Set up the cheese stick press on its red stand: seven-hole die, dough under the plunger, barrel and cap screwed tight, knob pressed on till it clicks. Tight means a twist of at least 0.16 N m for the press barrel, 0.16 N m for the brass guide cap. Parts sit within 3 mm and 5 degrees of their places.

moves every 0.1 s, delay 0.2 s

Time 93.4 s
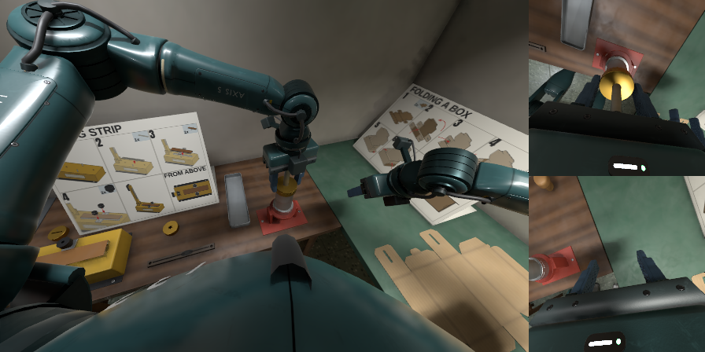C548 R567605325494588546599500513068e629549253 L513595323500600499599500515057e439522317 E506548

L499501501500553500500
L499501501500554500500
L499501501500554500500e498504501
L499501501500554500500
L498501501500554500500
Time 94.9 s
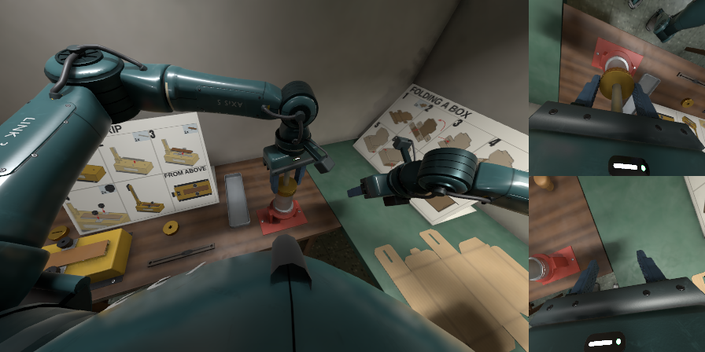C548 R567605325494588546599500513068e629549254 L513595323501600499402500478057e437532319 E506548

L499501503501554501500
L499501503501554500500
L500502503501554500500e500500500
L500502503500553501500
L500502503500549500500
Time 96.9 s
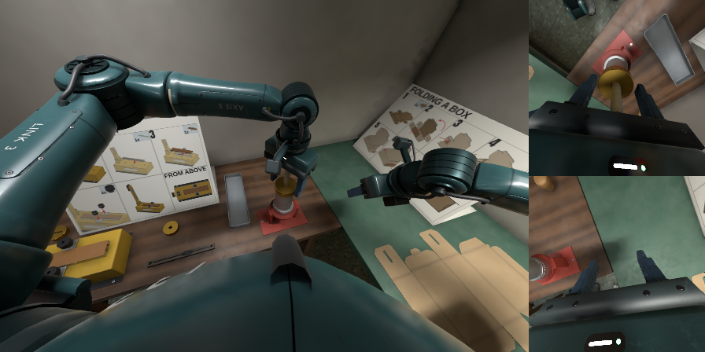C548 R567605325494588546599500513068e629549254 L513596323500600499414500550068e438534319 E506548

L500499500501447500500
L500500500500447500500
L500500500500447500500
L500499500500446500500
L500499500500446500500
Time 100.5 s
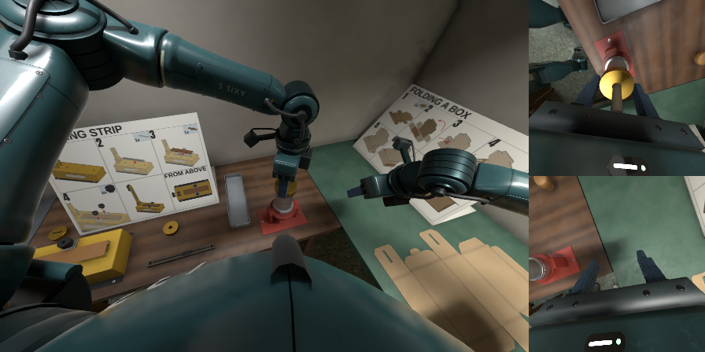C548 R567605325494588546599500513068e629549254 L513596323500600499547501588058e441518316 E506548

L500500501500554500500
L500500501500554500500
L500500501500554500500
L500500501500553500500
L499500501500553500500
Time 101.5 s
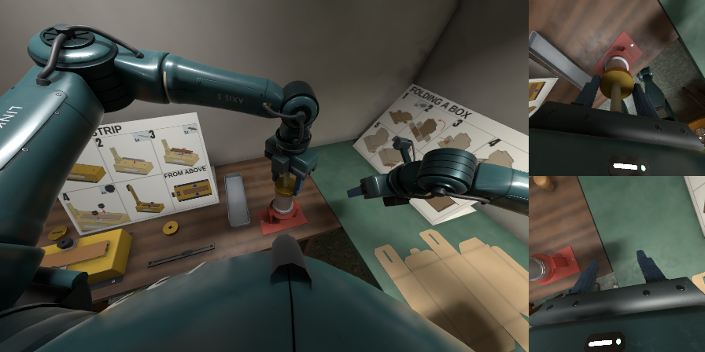C548 R567605325494588546599500513068e629549254 L513596323500600500556500417058e438527318 E506548

L498501502500553501500
L498501502500553500500e499502500
L498501502500554500500
L498501502500554501500
L498501502500553501500
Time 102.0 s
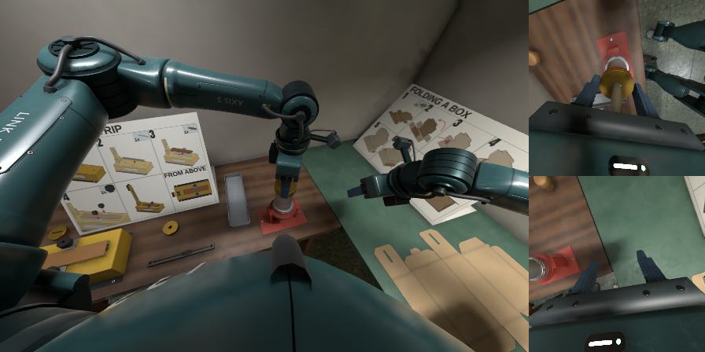C548 R567605325494588546599500513068e629549254 L513595323501600500458500409058e438529319 E506548

L498501502500553501500
L499501503500554501500
L499501503500553501500
L499501503500553501500
L499501503500553501500e501500500
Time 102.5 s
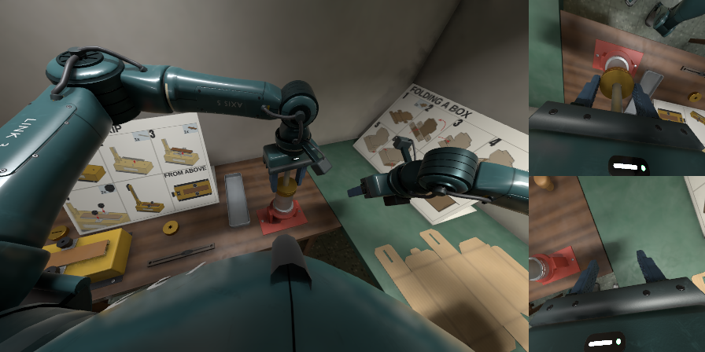C548 R567605325494588546599500513068e630549254 L513595323501600500401501489058e437533319 E506548

L499501503501553501500
L499501503501553501500
L500501503501554501500
L500501503501553500500
L500501503501542500500
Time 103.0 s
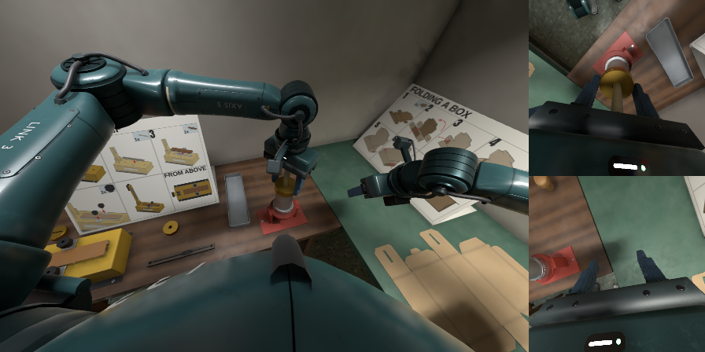C548 R567605325494588546599500513068e630549254 L513595323500600499438501578058e437534319 E506548

L500501502501520500500
hold
hold
L500501502501500500510
hold
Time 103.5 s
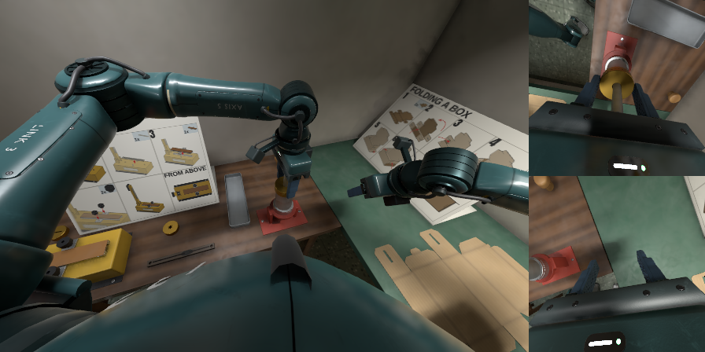C548 R567605325494588546599500513068e630549254 L513595323500600499472501596058e437535319 E506548

hold
hold
L501500500500496500500
L501500500500477500500
L500500500500457500500
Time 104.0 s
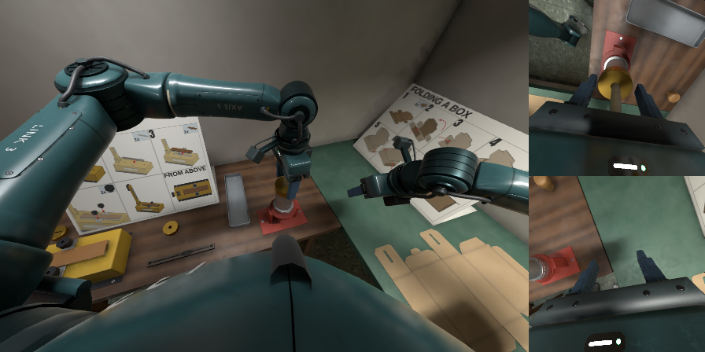C548 R567605325494588546599500513068e630549254 L513596323500600500470500595068e437535319 E506548

L500500500500448500500e502495500
L500500500500446500500
L500500499500446500500
L500500499500447500500
L500499500500447500500e500494499
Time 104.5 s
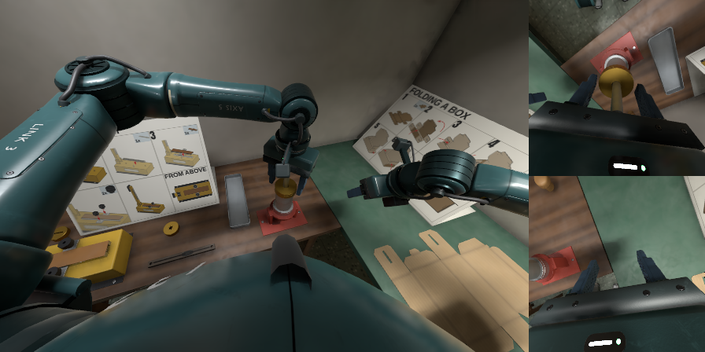C548 R567606325494588546599500513068e629549254 L513597323500600500405500532068e437535319 E506548

L500499500500446500500
L500499500501446500500
L500500500501447500500
L500500500500446500500
L500500500500446499500
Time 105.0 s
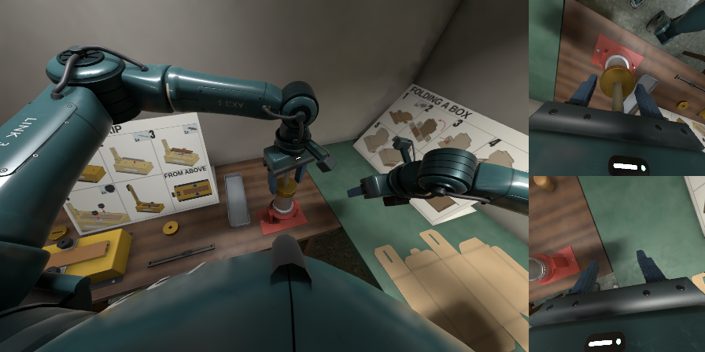C548 R567605325494588546599500513068e629549253 L513596323500600500423500436068e438531319 E506548

L500500500500446500500e500493499
L499500500500447500500
L500499500501447500500
L500499500500446500500
L500500500500446500500
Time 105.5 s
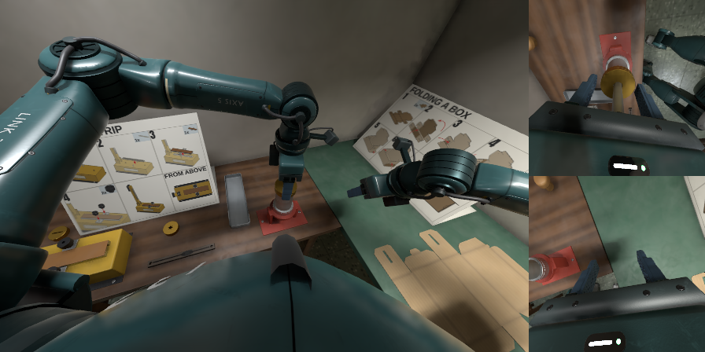C548 R567606325494588546599500513068e629549253 L513596323500600500515500401068e438529318 E506548

L500500501500446500500
L500500500500447500500e502491498
L500500500501447500500
L500500500501447500500
L500499500500447500500
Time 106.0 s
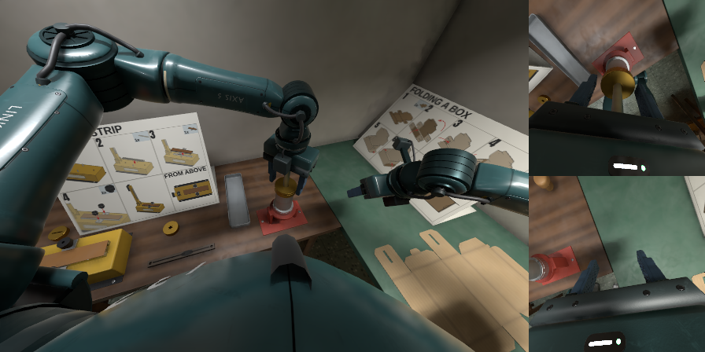C548 R567605325494588546599500513068e629549253 L513596323500600500592500462068e439525318 E506548

L500500500500446500500
L500500500500446500500
L500500500500446500500
L500500500500447500500e503489497
L500499500500447500500
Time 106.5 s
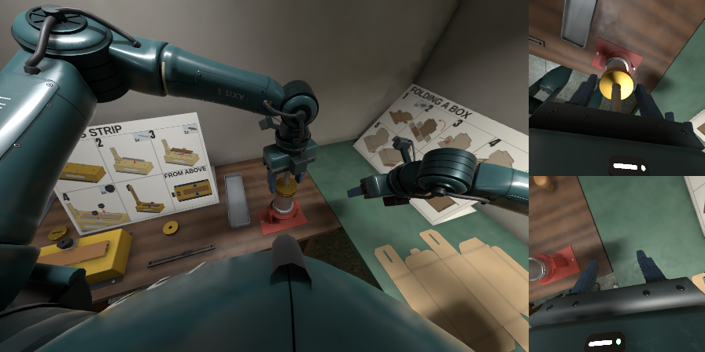C548 R567605325494588546599500513068e629549254 L513596323500600500581500559068e440521317 E506548

L500499500500451500500
L500500500500469500500
L500500500500490500500
hold
hold
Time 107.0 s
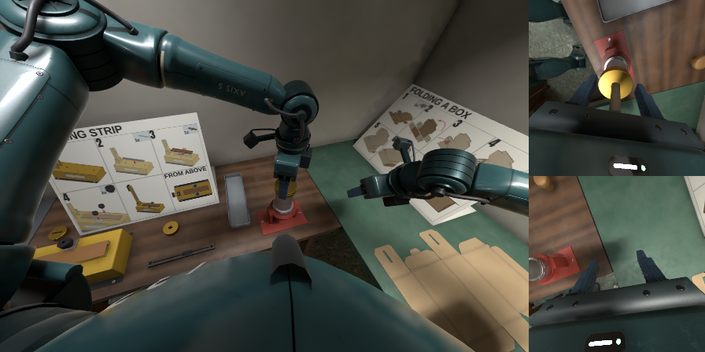C548 R567606325494588546599500513068e629549253 L513596323500600499525501597068e441517315 E506548

L500500500500500500460
L500500500500500500460
L500500500500500500460
L501500502501500500460
L501500502501500500490
L501500502501500500490
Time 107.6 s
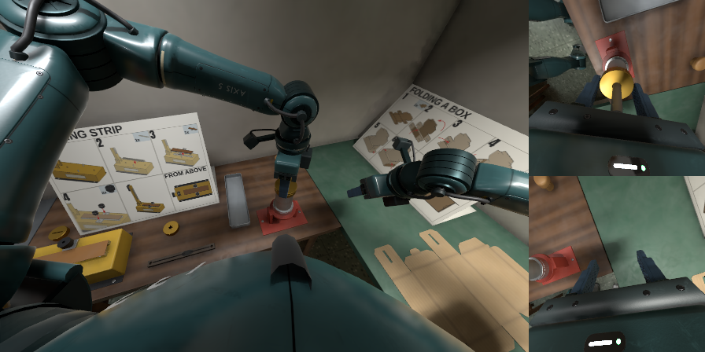C548 R567605325494588546599500513068e630549254 L513596323500600499525501597057e441517316 E506548

L501500502500512499490
L501500502500533499500
L500500501500548500500
L500500501500552500500
L500500501500552500500
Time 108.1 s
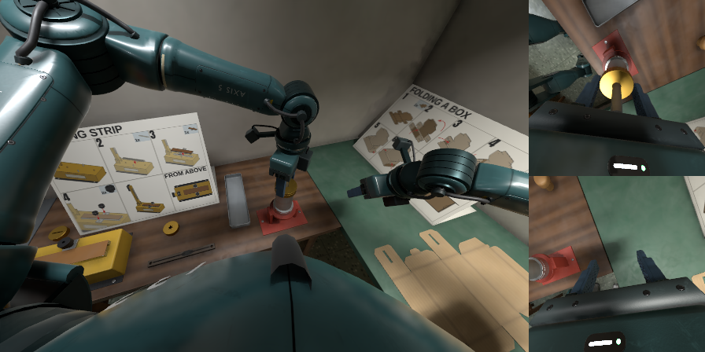C548 R567605325494588546599500513068e630549254 L513596323500600499564501577057e440519316 E506548

L500501501500552500500
L500501501500552500500
L500501501500551500500
L499501501500553500500e498505501
L499501501500552500500
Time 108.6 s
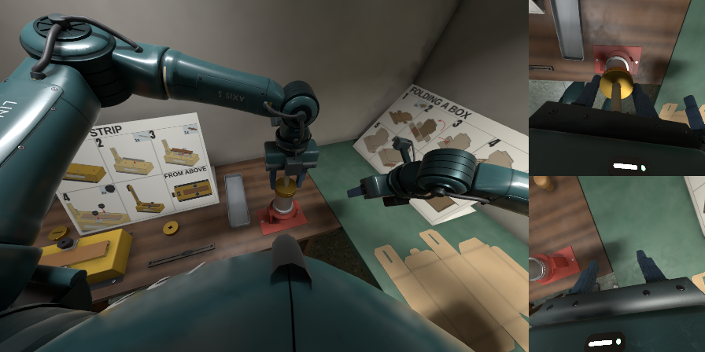C548 R567605325494588546599500513068e629549254 L513596323500600500599500489057e439525318 E506548

L499501501500552500500
L499501501500552500500
L498501501499548500500
L498501501499542500500
L498501501500536501500
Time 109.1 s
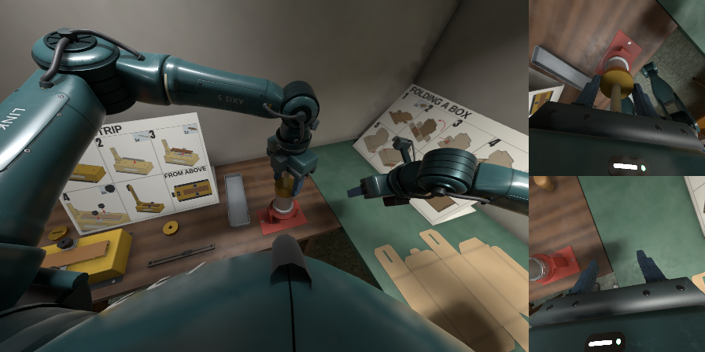C548 R567605325494588546599500513068e629549254 L513596323500600500546500411057e438528318 E506548

L498501502500531501500
L498501502500527501500
L498501502500522500500
L498502502500517500500
hold
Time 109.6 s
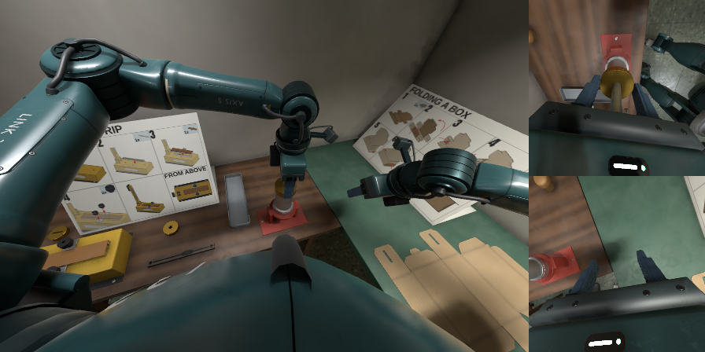C548 R567605325494588546599500513068e629549254 L513596323501600500494500400058e438530319 E506548

hold
hold
L499502502500501501520
hold
L500501500500501500500
